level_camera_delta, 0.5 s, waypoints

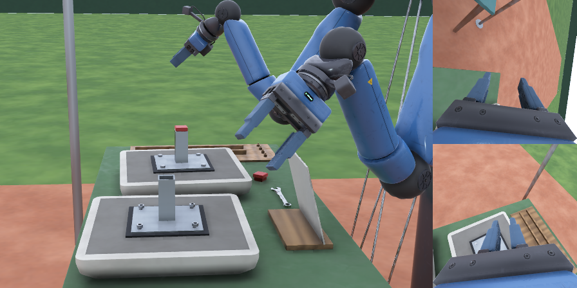R -119 200 1824, -69 65 34, 21 -27 94, 23. L 70 231 883, -62 64 -45, -71 -71 -2, 60. Base. Camera 587, 0 25 97, 100 -1 0

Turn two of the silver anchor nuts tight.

R478538425547446466500 L483532544526476512463 B500500500
